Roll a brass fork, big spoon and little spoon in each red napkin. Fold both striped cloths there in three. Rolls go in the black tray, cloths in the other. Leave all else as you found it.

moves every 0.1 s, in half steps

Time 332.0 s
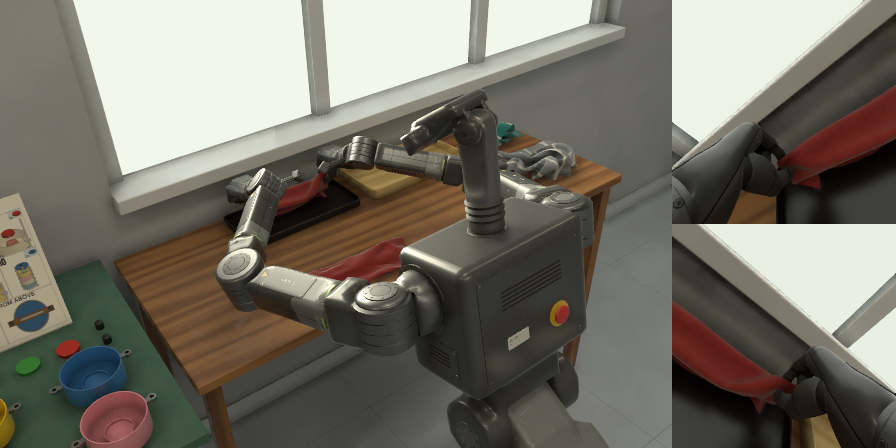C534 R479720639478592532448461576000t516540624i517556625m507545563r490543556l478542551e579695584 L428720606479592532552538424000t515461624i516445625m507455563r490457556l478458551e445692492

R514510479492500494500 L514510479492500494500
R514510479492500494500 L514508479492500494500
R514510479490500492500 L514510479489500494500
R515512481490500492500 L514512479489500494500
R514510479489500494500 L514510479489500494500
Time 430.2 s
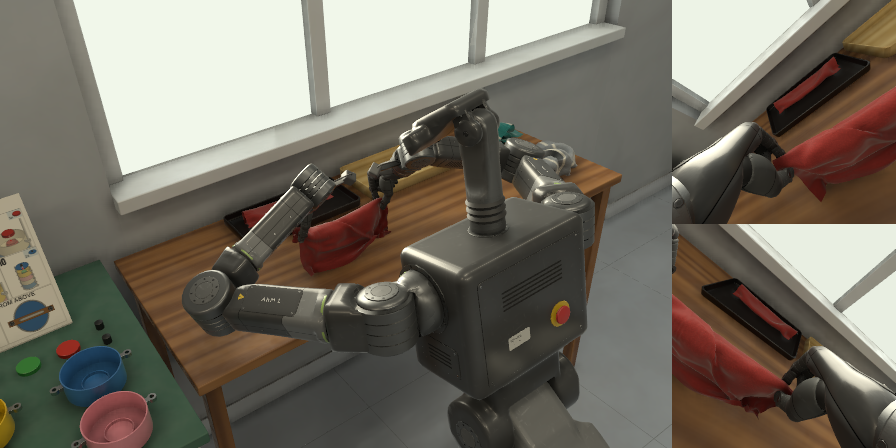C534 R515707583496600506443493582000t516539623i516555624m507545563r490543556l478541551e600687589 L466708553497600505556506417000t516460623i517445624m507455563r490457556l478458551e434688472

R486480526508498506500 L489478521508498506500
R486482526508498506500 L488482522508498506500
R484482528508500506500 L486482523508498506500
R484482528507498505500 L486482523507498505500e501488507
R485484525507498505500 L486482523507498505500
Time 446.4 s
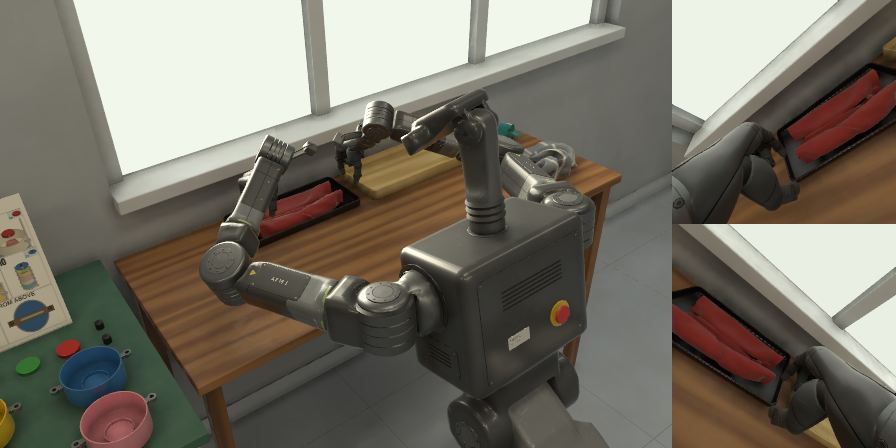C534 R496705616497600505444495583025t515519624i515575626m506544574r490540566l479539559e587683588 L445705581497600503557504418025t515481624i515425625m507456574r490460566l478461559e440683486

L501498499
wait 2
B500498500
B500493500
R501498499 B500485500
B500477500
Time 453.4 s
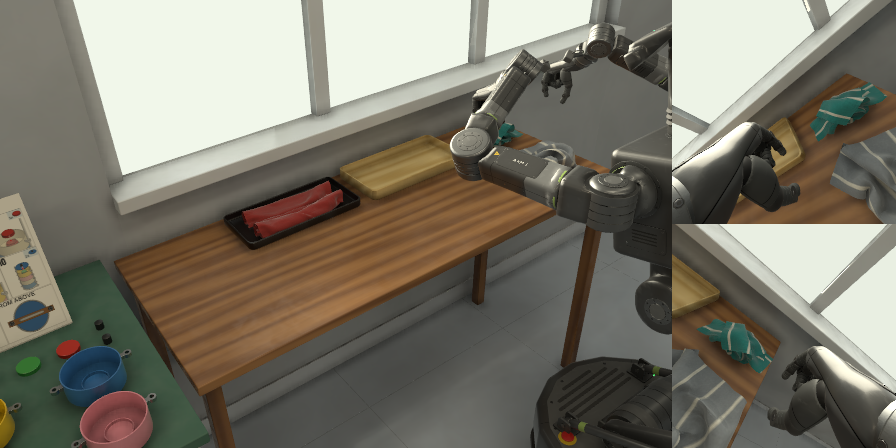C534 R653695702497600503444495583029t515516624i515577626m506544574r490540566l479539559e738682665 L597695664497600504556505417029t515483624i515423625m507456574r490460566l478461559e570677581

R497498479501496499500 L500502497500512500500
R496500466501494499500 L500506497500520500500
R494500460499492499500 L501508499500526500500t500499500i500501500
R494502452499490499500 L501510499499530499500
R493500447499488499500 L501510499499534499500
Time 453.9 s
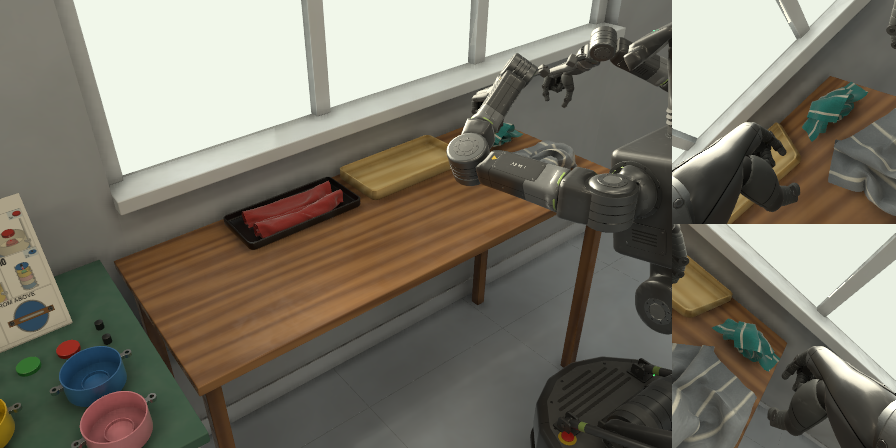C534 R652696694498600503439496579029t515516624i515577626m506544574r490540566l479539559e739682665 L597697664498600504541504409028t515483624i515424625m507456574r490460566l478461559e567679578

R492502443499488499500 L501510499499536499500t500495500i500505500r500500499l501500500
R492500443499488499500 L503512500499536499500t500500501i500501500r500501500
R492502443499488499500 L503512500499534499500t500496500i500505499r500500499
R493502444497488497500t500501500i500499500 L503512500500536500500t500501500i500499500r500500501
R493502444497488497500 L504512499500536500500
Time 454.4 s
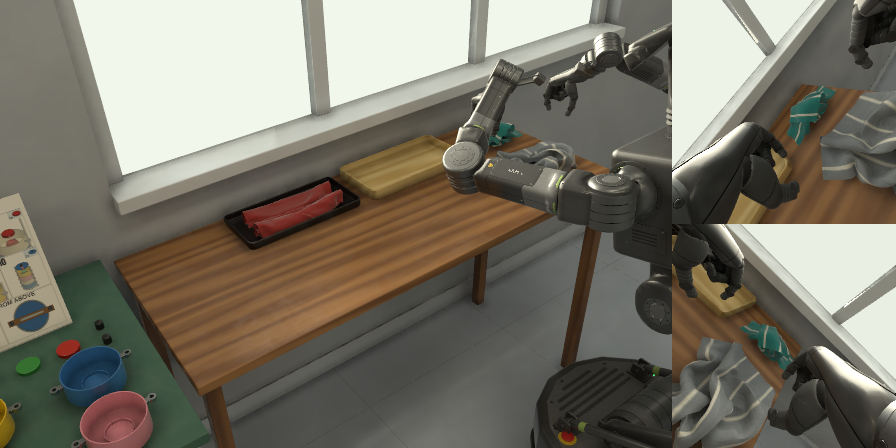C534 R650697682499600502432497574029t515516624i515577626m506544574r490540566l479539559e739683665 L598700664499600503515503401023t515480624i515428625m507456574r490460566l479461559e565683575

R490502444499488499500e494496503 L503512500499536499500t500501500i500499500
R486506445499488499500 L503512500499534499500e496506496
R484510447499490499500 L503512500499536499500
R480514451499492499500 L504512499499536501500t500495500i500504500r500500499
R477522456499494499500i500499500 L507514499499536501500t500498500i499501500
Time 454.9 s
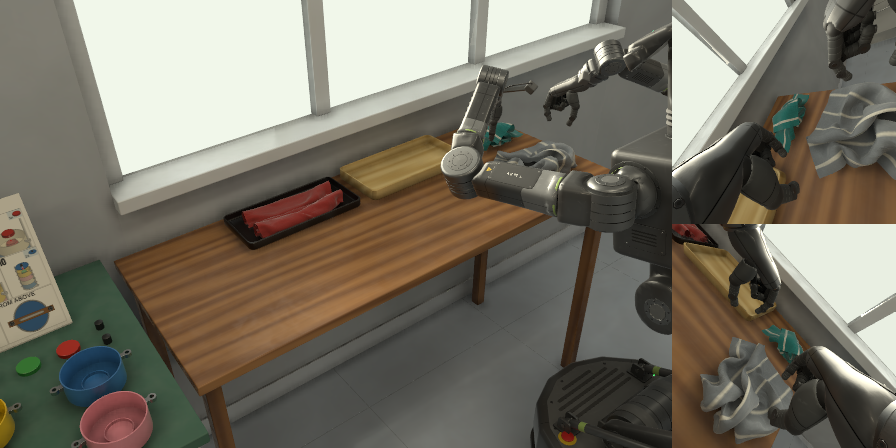C534 R647699669500600501426499567028t515517624i515577626m506544574r490540566l479539559e736683666 L599704665500600502483502401024t515481624i515427625m507456574r490460566l479461559e564685574

R472526460500494500500 L511520503500536500500t500495500i500503500
R471528462500496500500 L512524505499536499500t500501500i500499500
R471528465499496501500 L518528505500534500500
R471530465500496500500i500499500 L521530505500536500500t500502500
R471530465500494500500t500501500 L521532505500536500500
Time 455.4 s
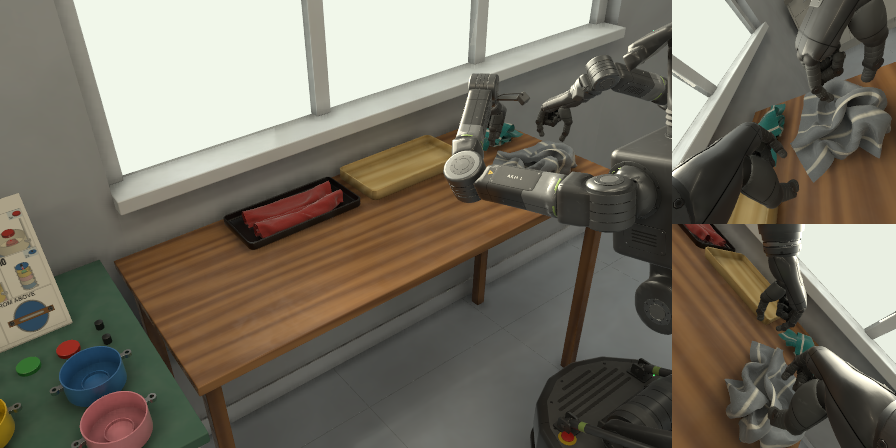C534 R640706660500600500423500564027t515517624i515576626m506544574r490540566l479539559e729687667 L602710666500600501454501411021t515479624i515428625m507456574r490460566l479461559e567690577

R471530465500494500500 L521530508500536500500t500499500
R469530466500496500500 L521532508501534499500
R469528466500496500500 L522532507501536499500
R472526466500496500500 L521530505500534500500t500495499i500504499
R476524470500496500500 L518524505501530501500t501500500i500501500
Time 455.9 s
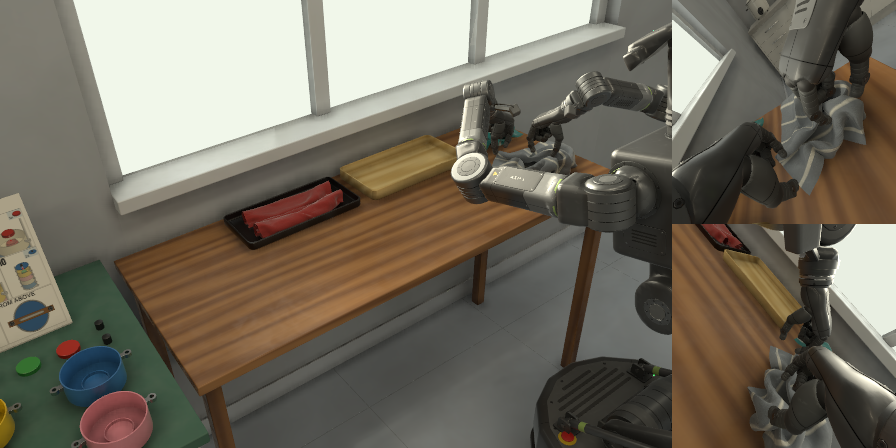C534 R632715651501600500420500560026t515518624i515575626m506544574r490540566l479539559e720691666 L608719669501600501427501432020t515477624i515428625m507456574r490460566l479461559e573693582

R481518476 L514520504501522501500t500501500
R485512484501498501500 L510514502500516500500
R492506488 L506506500500510500500
hold
hold
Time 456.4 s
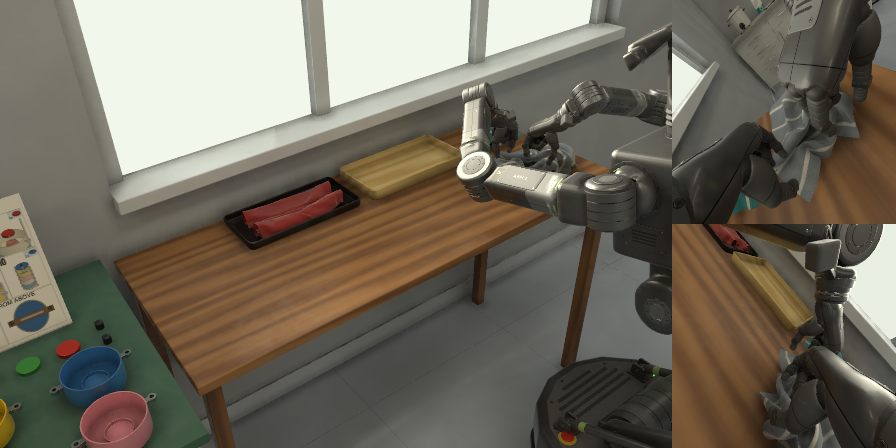C534 R629718647500600501419499559026t515518624i515575626m506544574r490540566l479539559e717693666 L610723670501600501419501442020t515478624i515429625m507456574r490460566l479461559e576694585

hold
L500498497
R501500499
R501504499 L500502497
R500508497 L500506497
R499514499 L500510497
R499520499t500501500e506506497 L500512497
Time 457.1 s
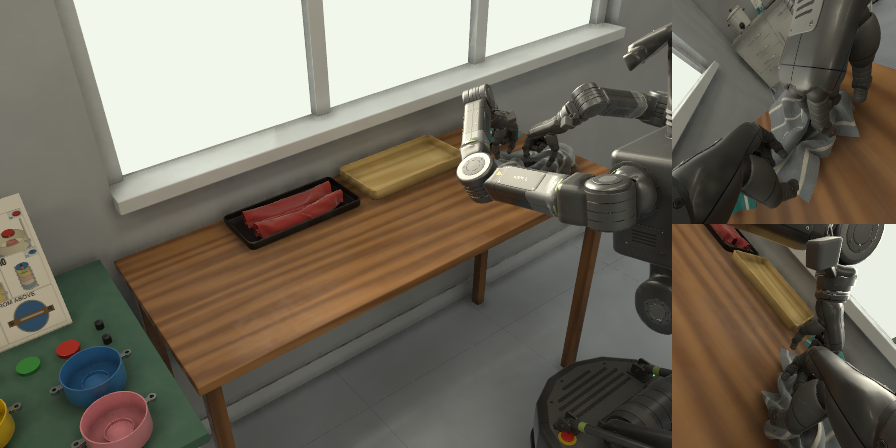C534 R629719647500600501419499559026t515518624i515575626m506544574r490540566l479539559e717695666 L610724670501600501419501442020t515478624i515429625m507456574r490460566l479461559e576695584

R501522499 L500514497
R501522499500500500500i500497499 L500514497
R502524496i500499500 L500516497
R500524497 L499514499
R500522497 L499512499
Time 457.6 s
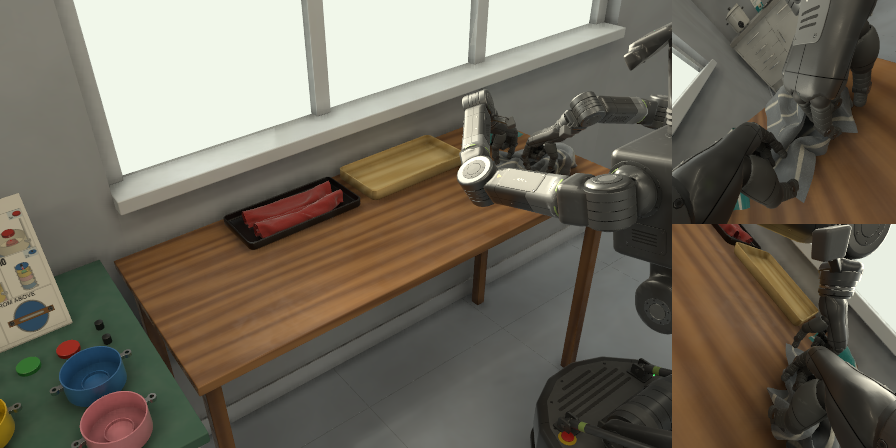C534 R629726647500600501419500559025t515519624i515574625m506544574r490540566l479539559e719697665 L610728670501600501419501442020t515478624i515429625m507456574r490460566l479461559e577697584

R499518499t500501500 L500510497
R500512500 L501508499
R501506499 L501504499
R501502499
L500498497
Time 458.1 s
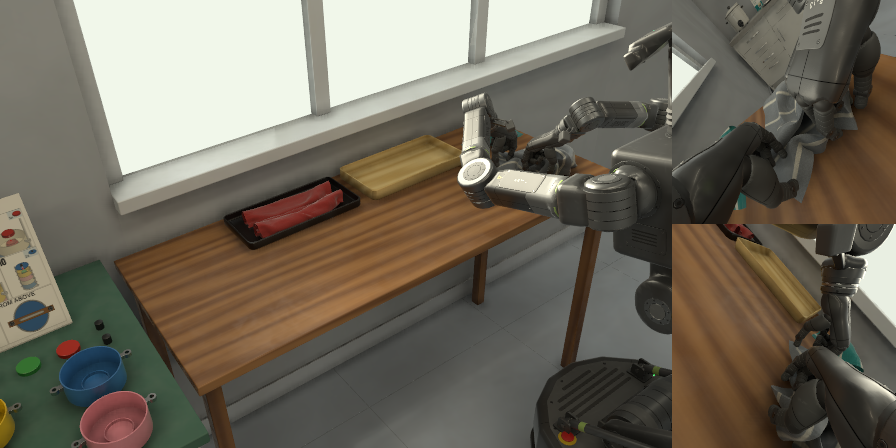C534 R629729648500600501419500559024t515520624i515574626m506544574r490540566l479539559e720699665 L610730670501600501419501441020t515478624i515429625m507456574r490460566l479461559e577698584

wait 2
Ri500498500
Rt500505500i500494499m500500499r500500499l500500499
Rt500501500i500498500m500500501r500500499l500499500
Rt500502500i500497500m500500501
Rt500506499i501494499m500500498r500501498l500500499
Rt499500500i500499500m499500500r500500501l500500501
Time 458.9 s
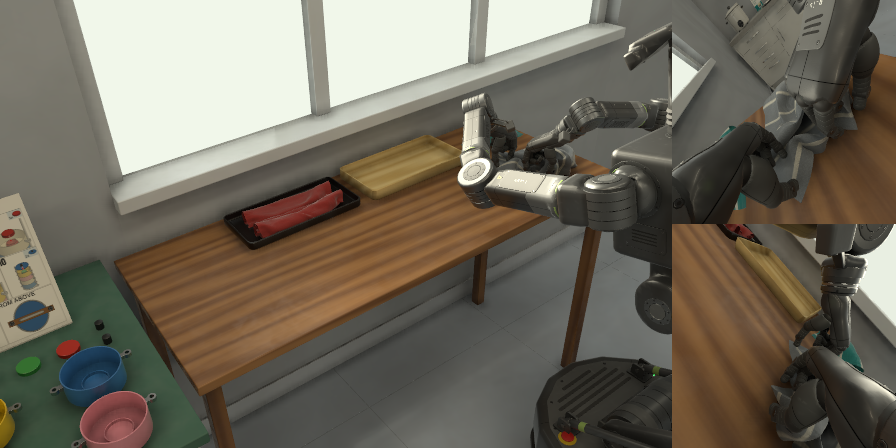C534 R629730648500600501419500559018t515523624i516569625m507543574r490540565l479539559e720699665 L610730670501600501419501442020t515478624i515429625m507456574r490460566l479461559e577698584

Rt500503500i500496500r500500501l500501500
Rt500500501i499502501m500500502l500500501
Ri500499500
Rt500505499i500494499m500500499r500500499l500500499
Rt500504500i500496500m500501500r499500500l501500500
Rt500504499i500497499m500500499
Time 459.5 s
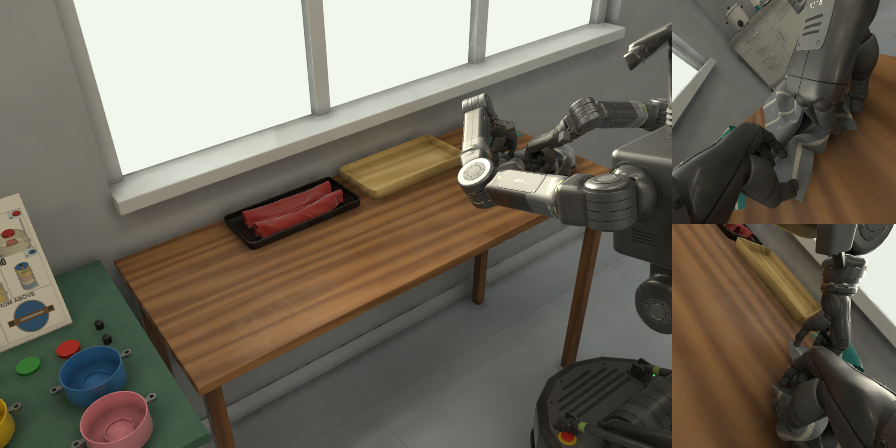C534 R629730648500600501419500559010t515529624i516564625m506544574r490540566l479539559e720699665 L610730670501600501419501441020t515478624i515429625m507456574r490460566l479461559e577698584

Rt500500501i499500500m500500501r500500501l500500501
Rt500501500i500498500
Rt500505499i500494499m500500498r500500498l500500498
Rt500503500i500498500m500501500r500500499l501500500
Rt500504499i500498499m500500499l501500500
Rt500499501i500502501m500500501r500500501
Rt500501500i500499500
Rt500505499i501495499m500500499r500500498l500500498
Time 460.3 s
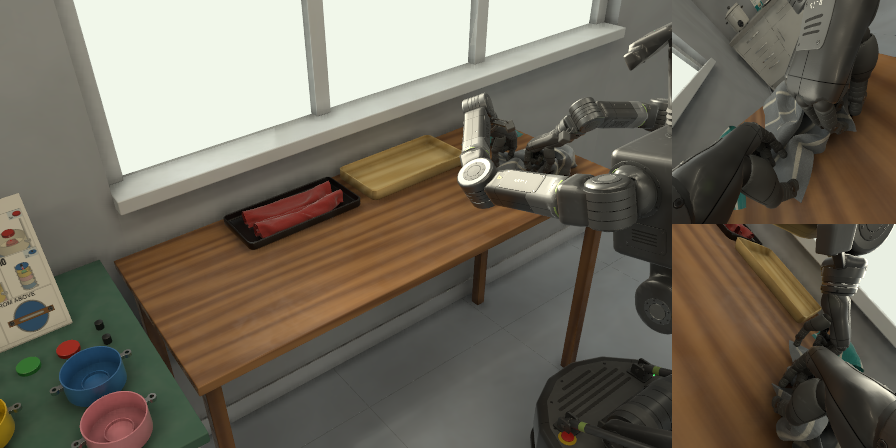C534 R629730648500600501419500559005t515532624i516561625m506544574r490540566l479539559e720699665 L610730670501600501419501441020t515478624i515429625m507456574r490460566l479461559e577698584

Rt500502500i500498500m500500501r500500501l500500501
Rt500503500i500499500m500500501r500501500l500500501
Rt500505499i500496499m500500498r500501498l500501499
Rt500509498i501492498r500500497l501500497
Rt500506498i501494498m500500497r500500497l501500497
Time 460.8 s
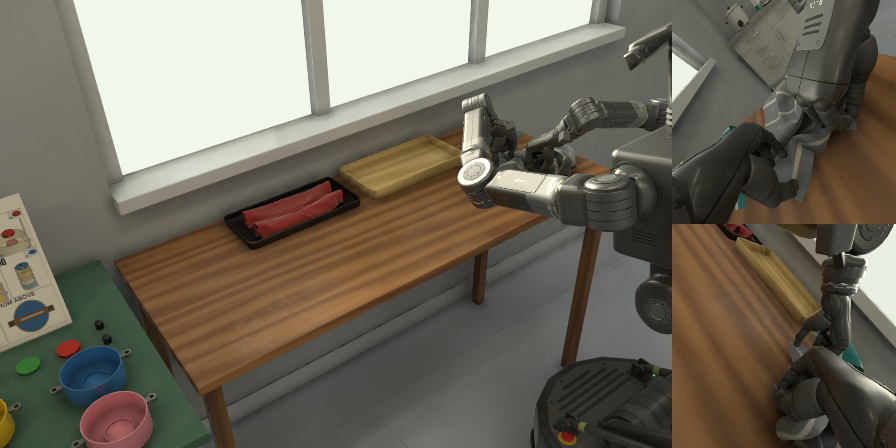C534 R629730648500600501419500559000t515539623i516555624m506544572r490540563l479539557e720699665 L610730670501600501419501442020t515478624i515429625m507456574r490460566l479461559e577698584

Rt501505498i501495498m500500497r500500497l501500498
Rt501506498m500500497r500500497l500500498
Ri501495499m500500497r500500497l500500498
Rm500500497r500500497l500500498
Rm500500497l500501498
Rt500506498m500500497r500501497l500501498
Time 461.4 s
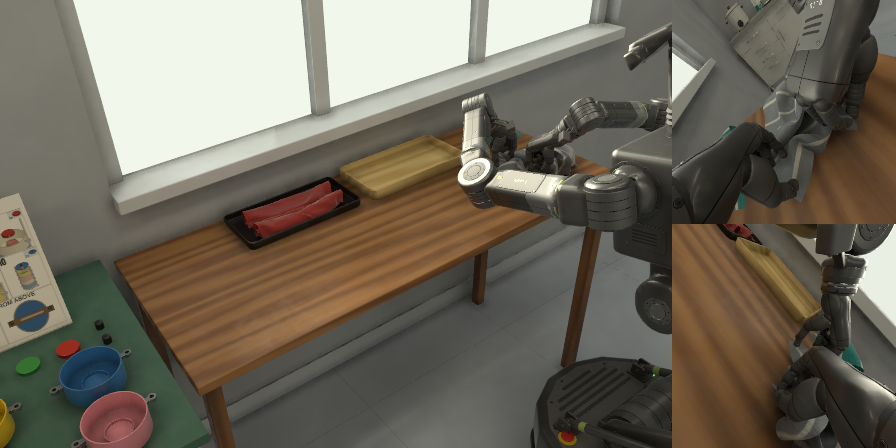C534 R629730648500600501419500559000t516539623i517554624m507544567r490540559l479540554e720699665 L610730670501600501419501442020t515478624i515429625m507456574r490460566l479461559e577698584

Ri500495498m500500497l500501498
Rt500507498
Rm500501498r499501499l500501499 L500498497
Rl500501499 L500500497
Rr500501499
Ri501494498r500501499 L500502497
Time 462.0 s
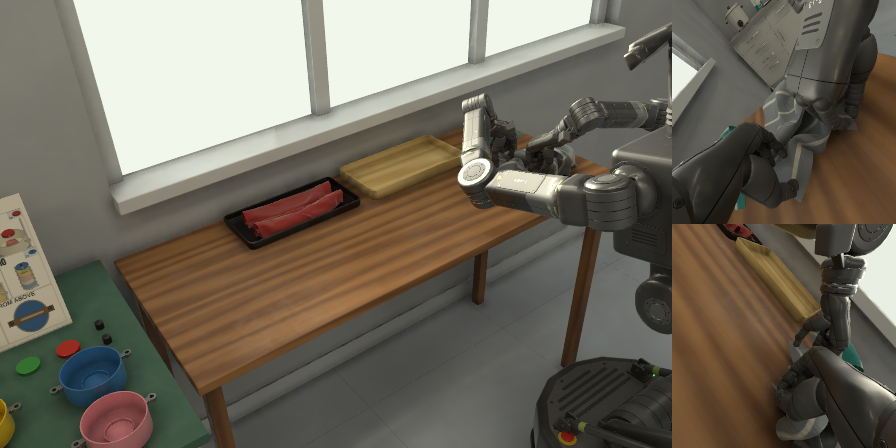C534 R629730648500600501419500559000t516539623i516554624m507545563r490542556l478542551e720699665 L610731670501600501419501442020t515478624i515429625m507456574r490460566l479461559e577698584

hold
L500502497
Rr500501500
L500502497
hold
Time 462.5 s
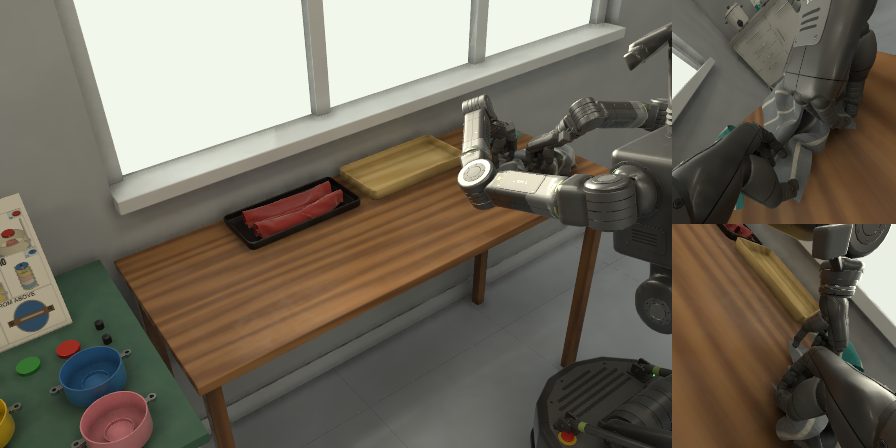C534 R629729648500600501419500559000t516539623i516554624m507545563r490543556l478542551e720699665 L610731670501600501419501442020t515478624i515429625m507456574r490460566l479461559e577699583

L500502497
hold
hold
L499500499
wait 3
L501500499t500499500i500501500
Lt500494499i500505499m500500498r500500498l500500499
Lt500493499i500506499m500500497r500500497l500500497
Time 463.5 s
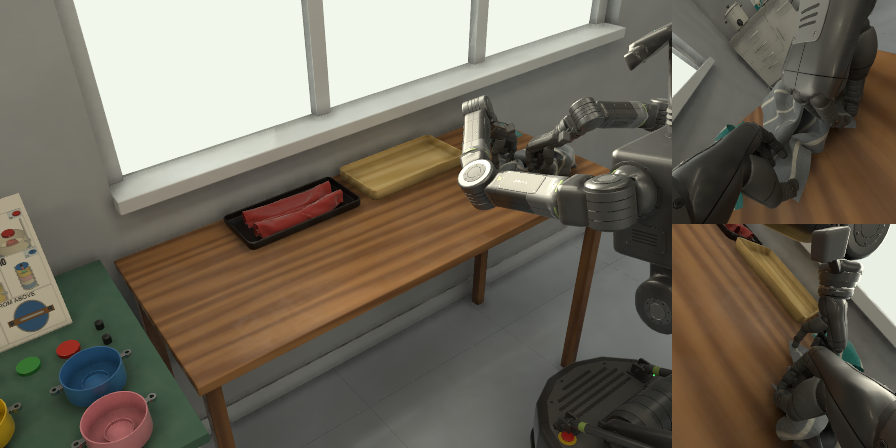C534 R629730648500600501419500559000t516539623i516554624m507545563r490543556l478542551e720699665 L610732670501600501419501441019t515477624i515430625m507456573r490460565l479461559e577699583

Li500506499m500500497r500500497
L501500499t500496500m500500497r500500497l501500497
Lt500497500i500503500m500500497r500500497
L501500499t500497500i500503500m500500497l501499498
Li500502500m500500497r500499497l500499498
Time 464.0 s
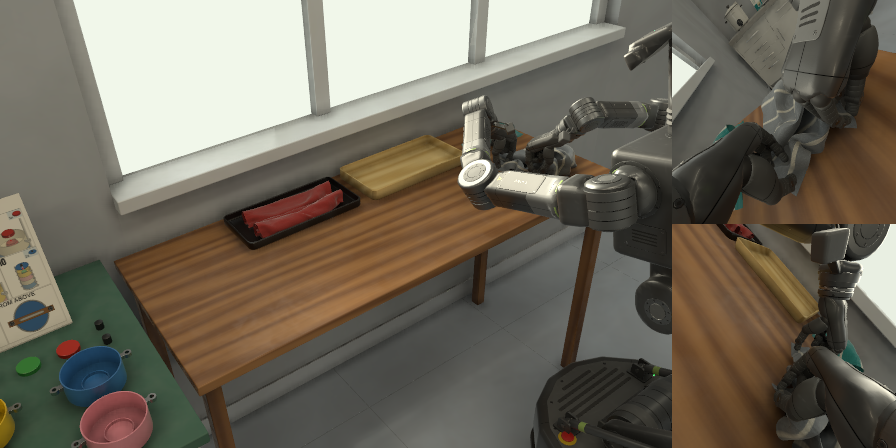C534 R629729648500600501419500559000t516539623i516554624m507545563r490543556l478542551e720699665 L610732670501600501419501441009t515470623i515436624m507456569r490460561l479461555e577699584

L501500499t500497500i500502500r500499498
Lt500499500r500499499
L501500499i500500501m500500501
L503500500t500502501i500498501m500500502r500500502l500500502
Lt500503501i500497501m499500508r500501507l500501506
Lt500503501i499497501
L501502499t500501500i499499500
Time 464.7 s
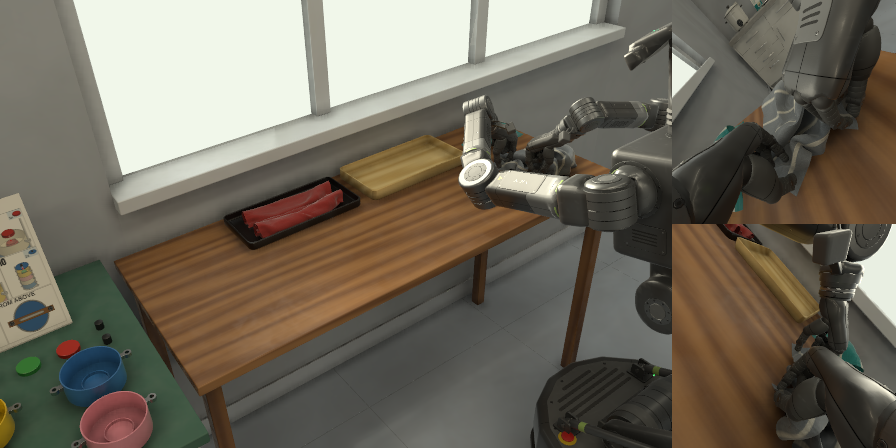C534 R629729648500600501419500559000t516539623i516554624m507545563r490543556l478542551e720699665 L611732671501600501419501442009t515470624i516436625m506457573r490460565l479461558e578699584

Li499500500
L501500499t500498500i500503499
L501500499t500493499i501507499m500500498r500499498l500500498
Li501507498m500500497r500500497
L501500499m500500497l501500497
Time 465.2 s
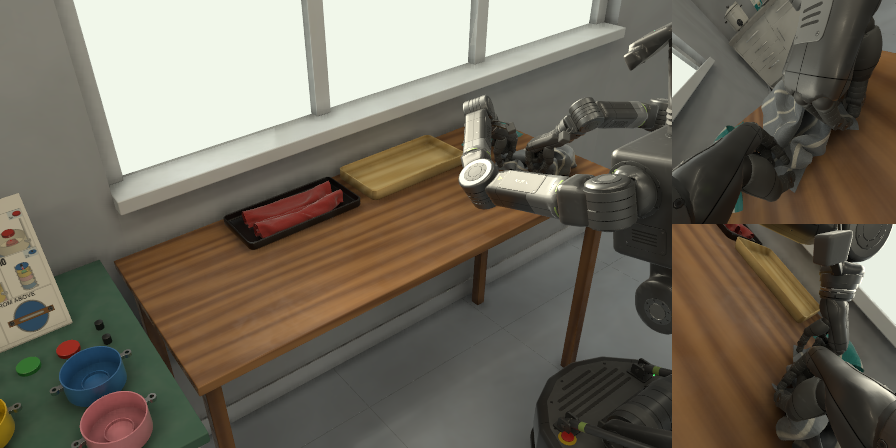C534 R629730648500600501419500559000t516539623i516554624m507545563r490543556l478542551e720699665 L611732671501600501419501442002t515466623i516441624m506457572r490460564l479461558e578699584

Lt500496499i500503499m500500497r500500497
Lm500500497r500500497l501499498
Lm500500497l500500498
Lm500500497r500500497l500500498
Lt500499500i500501500m500500497r499499498l500499498
Lt500497500i500502500m500500497r499499498l500499498
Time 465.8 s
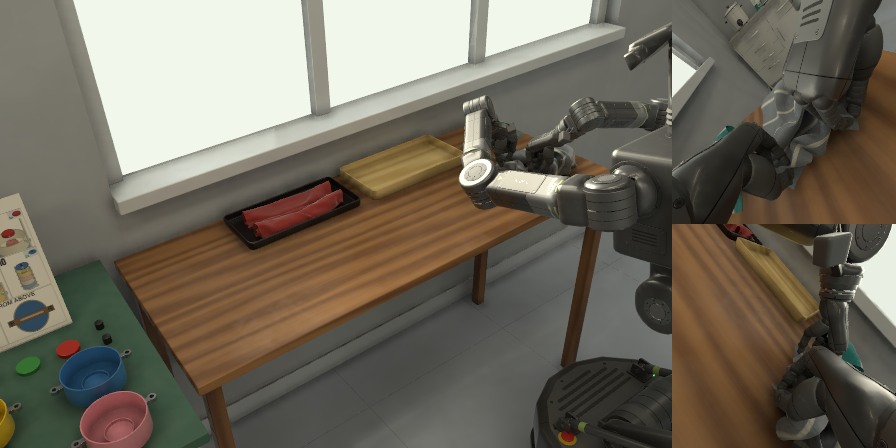C534 R629729648500600501419500559000t516539623i516554624m507545563r490543556l478542551e720699665 L611732671501600501419501442000t515463623i516444623m506456567r490460560l479460554e578699584

L501500499m500500497r500499498l500499498
Lm500499498r500499498
Lt500499500
L500502497t500501500i500499500m500500501r500499501l500500501
Li500499501m500500502
Lt500502501i500498501r500500502
L501500499t500503502i499497502m500501509r500502508l501502507
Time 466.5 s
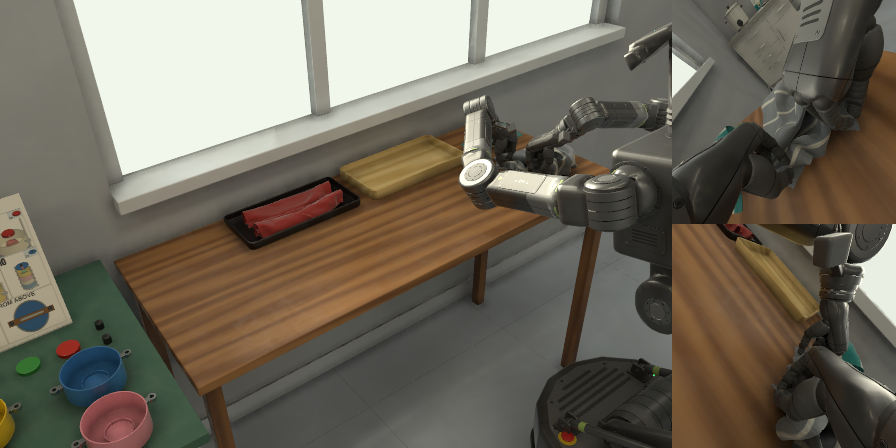C534 R629729648500600501419500559000t516539623i516554624m507545563r490543556l478542551e720699665 L612732671501600501419501442000t515462623i517445624m506456566r490458559l478459553e578699584

Lt500500501i499499500m500501508r500502507l501502506
Lt501495499i501505499m500500503r500500502l500501503
Lm500500497r500500497l500500498
hold
Lt500495498i500505498m500500497r500500497l501499497
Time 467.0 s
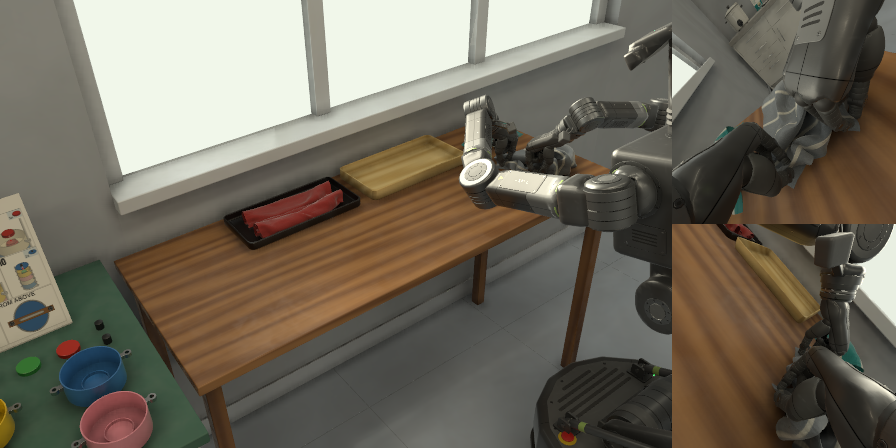C534 R629730648500600501419500559000t516539623i516554624m507545563r490543556l478542551e720699665 L612732671501600501419501441000t515461624i517445625m506457569r490460562l479461556e578699584

L501500499t500494498m500500497r500500497
Li501506498m500500497l501499498
Lt501493498m500500497r500500497l500500498
Lm500500497l500500498
L501500499m500500497r499499498l500500498
Lm500499498l500499498
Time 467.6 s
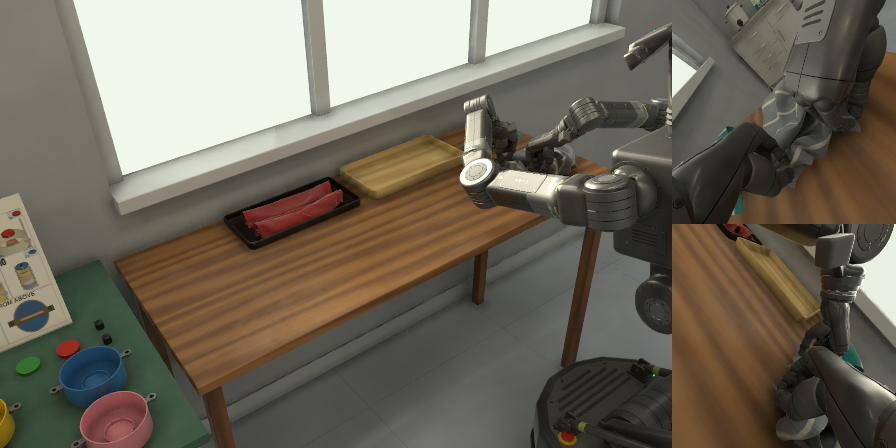C534 R629729648500600501419500559000t516539623i516554624m507545563r490543556l478542551e720699665 L612732671501600501419501441000t515461624i517446625m506456564r490459558l479460552e578699584

Lm500499498
Lr500499499l500499499
Ll500499499
Lr500499499
R500496497t500508498i501493498 L499498496t501491497i501508497r500498499
R500490497 L497490494
R500480497i501492497 L492480491
R500472497t501509497 L488468489t501490497
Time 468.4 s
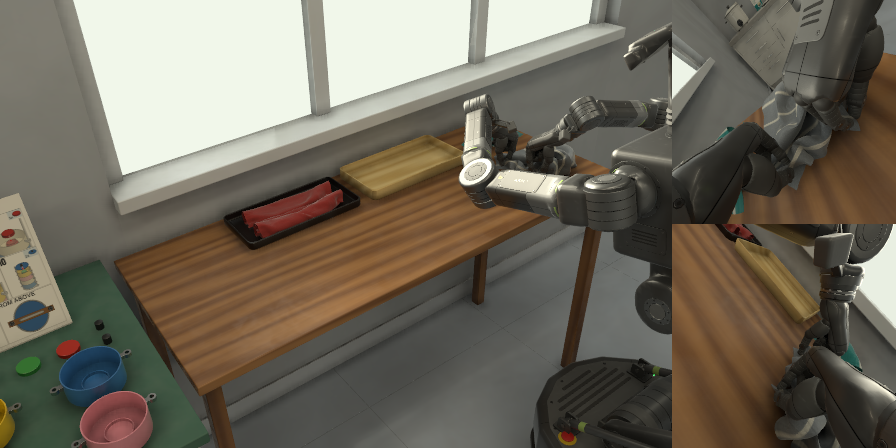C534 R629728648500600501419500559000t515539624i516554625m507545563r490543556l478542551e720698665 L611731671501600501419501441000t515461624i517446625m506455563r490457556l478458551e578698584

R499466496i502491497 L484462485
R499464496 L482458484
R500462497 L480458481500498500500i501509497
R500460500 L479456476500496500500
R499458501500496500500t500510497 L477460472500492500500
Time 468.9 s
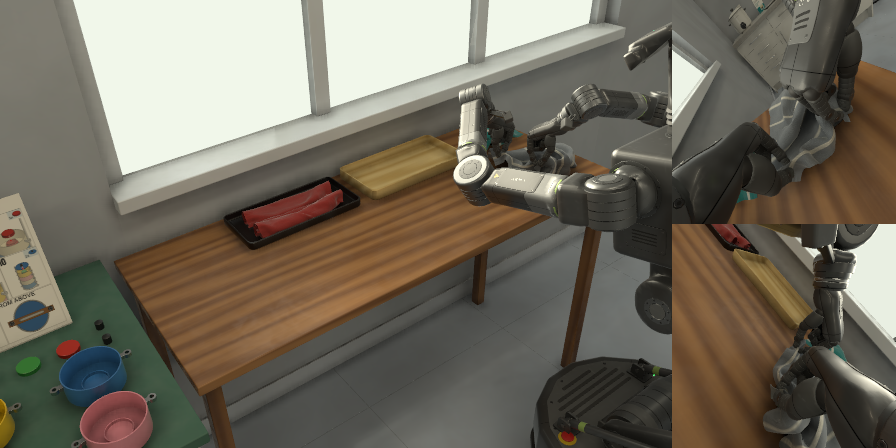C534 R629719647500600501419500559000t516539624i517554625m507545563r490543556l478542551e718694666 L607721667501600501420501441000t515461624i516445625m506455563r490457556l478458551e573695582

R500460503500488500500 L476462470499488499500
R500460506500482500500 L475466469497486500500
R501460507500480500500e510476505 L475466469500484500500
R500460506500482500500e510476505 L475466466500484500500
R501460507500482500500i501490496 L475466466500484500500
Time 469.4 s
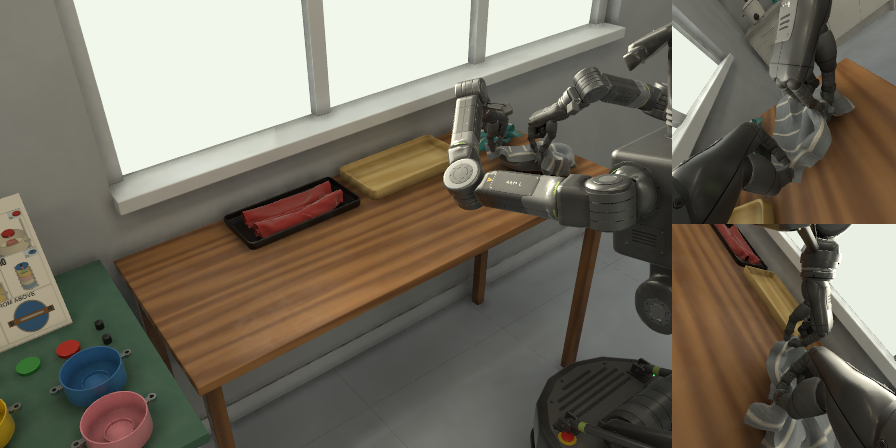C534 R629710649500600501412500547000t516540624i517554625m507545563r490543556l478542551e719689667 L601713660501600501427501431000t515461624i516446625m506455563r490457556l478458551e566694575

R500460508500482500500 L475466466499486501500
R500462508499480501500 L476468468499486501500
R500462508499480501500 L476468468500486500500
R498462507500482500500 L476466468500484500500
R497460508503484500500 L475466466500484500500e476482470
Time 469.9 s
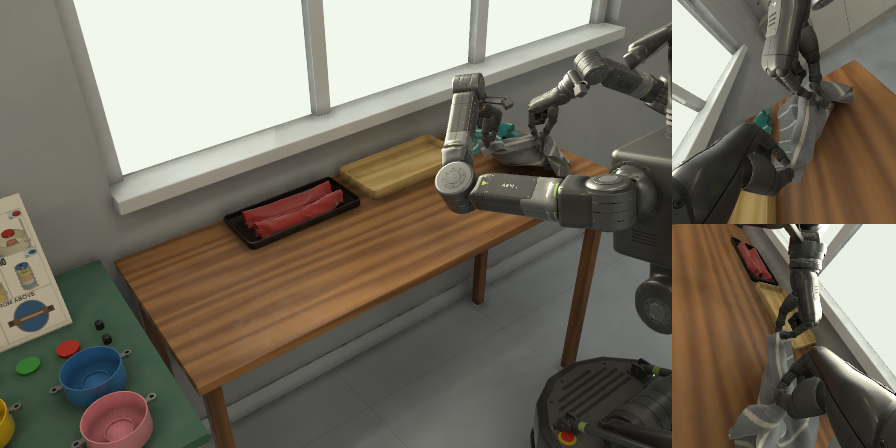C534 R629701652500600500405500532000t516540624i517554625m507545563r490543556l478542551e720685667 L594705652500600501437501422000t515461624i516445625m506455563r490457556l478458551e560691567

R495460507504486499500 L477464469500486500500
R495462507506488500500 L480462469501486501500
R494462508507490499500 L483460472501486504500
R495462510507492499500 L484458471504486507500
R494462508509492498500 L487454474504486507500
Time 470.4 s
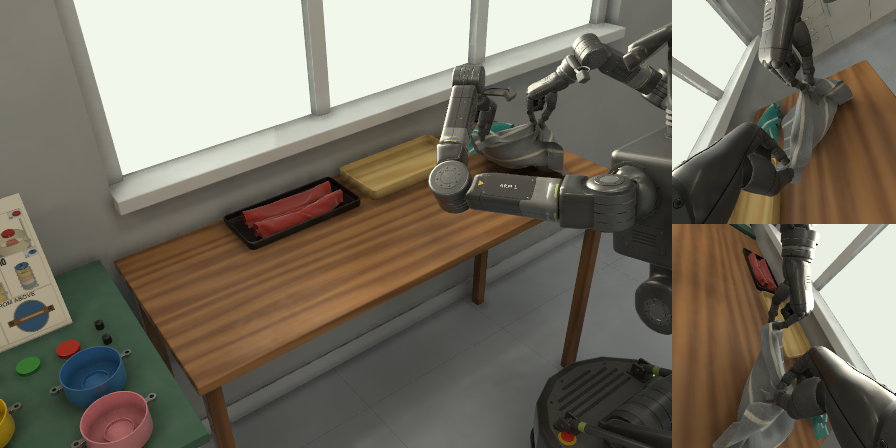C534 R627691654500600505403499522000t516540624i517554625m507545563r490543556l478542551e717680667 L589696645497600502447500415000t515461624i516445625m506455563r490457556l478458551e555686561

R494462508509492498500 L489454473502486509500
R492462510509492498500 L490454474502486509500
R492462510507492499500 L490456474505486509500
R492462510508492500500 L488456475505486509500
R495462510510492499500 L488456475502486509500
